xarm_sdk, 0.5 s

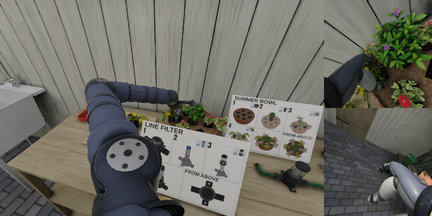R 254 -632 368, 4 4 -100, 58 -82 -1, 86, tips 15 -4 124, 21 97 126, 4 97 125, -13 98 122, -28 98 106. L 391 664 122, 2 -2 -100, -63 -78 1, 49, tips 15 -17 124, 21 -82 125, 4 -82 125, -13 -78 121, -27 -79 109. Base. Head 70 35. Camera 80 83 650, 28 77 -57, 94 -34 0
right.set_servo_cartesian([254.4, -632.1, 367.7, -179.5, -3.1, 35.3])
right.set_gripper_position(760)
right.move_thumb(14.9, -3.8, 124.4)
right.move_index(21.2, 96.9, 125.7)
right.move_middle(3.8, 97.1, 125.4)
right.move_ring(-12.6, 97.9, 121.8)
right.move_little(-27.5, 97.8, 105.8)
left.set_servo_cartesian([391.1, 664.0, 122.3, 179.7, -1.7, -39.0])
left.set_gripper_position(438)
left.move_thumb(15.1, -17.3, 123.6)
left.move_index(20.7, -81.8, 125.0)
left.move_middle(3.9, -81.6, 124.7)
left.move_ring(-12.8, -78.1, 121.1)
left.move_little(-27.0, -79.1, 109.4)
base.move(0.0, 0.0, 0.0)
head.move(70.2, 35.1)

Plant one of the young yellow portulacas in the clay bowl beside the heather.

right.set_servo_cartesian([254.4, -632.4, 367.5, -179.5, -3.1, 35.3])
right.move_thumb(15.0, -3.7, 124.4)
right.move_index(21.1, 97.1, 125.7)
right.move_middle(3.8, 97.2, 125.4)
right.move_ring(-12.5, 98.1, 121.8)
right.move_little(-27.5, 98.0, 105.8)
left.set_servo_cartesian([391.0, 664.0, 122.8, 179.7, -1.7, -39.0])
left.set_gripper_position(498)
left.move_thumb(15.1, -12.9, 123.9)
left.move_index(20.7, -85.6, 125.0)
left.move_middle(4.0, -85.2, 125.0)
left.move_ring(-12.2, -82.6, 121.4)
left.move_little(-27.0, -83.3, 109.4)
